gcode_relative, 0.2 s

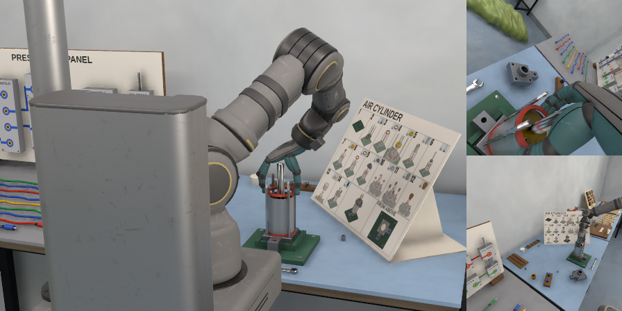R 506 3 936, 0 0 -100, -2 100 0, 58, tips 13 3 104, 17 73 106, 4 74 106. Base. Camera -842 -407 1414, 90 34 -27, 35 -94 -2

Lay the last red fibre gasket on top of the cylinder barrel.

G91 G1 X0.0 Y0.0 Z0.0 A0.0 B0.0 C0.0 S61.8
M100 (thumb) -0.1 -2.2 -0.1
M100 (index) 0.6 2.2 0.0
M100 (middle) 0.0 2.1 0.2
